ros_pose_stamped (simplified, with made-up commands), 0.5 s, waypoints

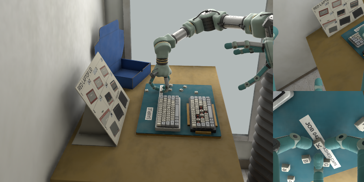R 400 -576 22, 0 0 -100, -3 -100 0, 25, tips 0 -21 133, 18 10 132, -18 10 133. L 483 40 402, 68 -63 -37, -67 -74 5, 142, tips 0 82 147, 71 -41 147, -71 -41 147. Camera 1205 839 802, -38 -82 -43, -90 43 -2
right_pose: {position: {x: 0.4000, y: -0.5764, z: 0.0215}, orientation: {x: -1.000, y: 0.015, z: 0.002, w: 0.002}}
right_gripper: {position: 0.0253}
right_thumb: {thumb_x: 0.0000, thumb_y: -0.0212, thumb_z: 0.1330}
right_index: {index_x: 0.0175, index_y: 0.0100, index_z: 0.1325}
right_middle: {middle_x: -0.0178, middle_y: 0.0103, middle_z: 0.1327}
left_pose: {position: {x: 0.4831, y: 0.0404, z: 0.4021}, orientation: {x: 0.777, y: -0.283, z: 0.517, w: 0.220}}
left_gripper: {position: 0.1421}
left_thumb: {thumb_x: 0.0000, thumb_y: 0.0820, thumb_z: 0.1466}
left_index: {index_x: 0.0711, index_y: -0.0410, index_z: 0.1465}
left_middle: {middle_x: -0.0711, middle_y: -0.0410, middle_z: 0.1465}

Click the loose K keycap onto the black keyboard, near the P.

right_pose: {position: {x: 0.4009, y: -0.5765, z: 0.0146}, orientation: {x: -1.000, y: 0.006, z: -0.001, w: 0.002}}
right_gripper: {position: 0.0111}
right_thumb: {thumb_x: 0.0000, thumb_y: -0.0124, thumb_z: 0.1330}
right_index: {index_x: 0.0112, index_y: 0.0058, index_z: 0.1326}
right_middle: {middle_x: -0.0115, middle_y: 0.0060, middle_z: 0.1328}
left_pose: {position: {x: 0.4834, y: 0.0402, z: 0.4018}, orientation: {x: 0.778, y: -0.282, z: 0.517, w: 0.220}}
